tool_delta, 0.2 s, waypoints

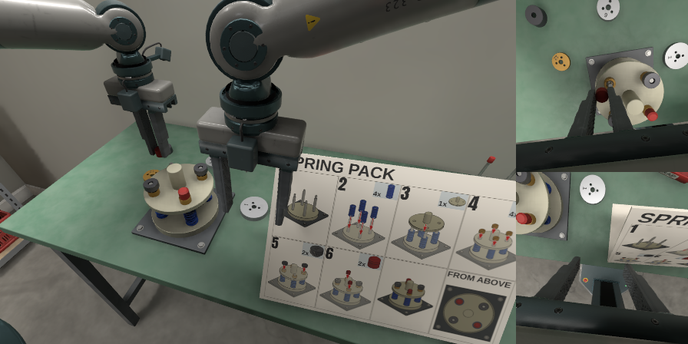R -8 317 265, 0 100 0, 96 0 -29, 80. L -236 351 477, 0 100 0, 96 0 -29, 22. Base. Head 17 41. Camera 524, 0 66 75, 100 0 0

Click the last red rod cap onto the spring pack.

R500499500 L503518506499500500478 B500500500 E496499
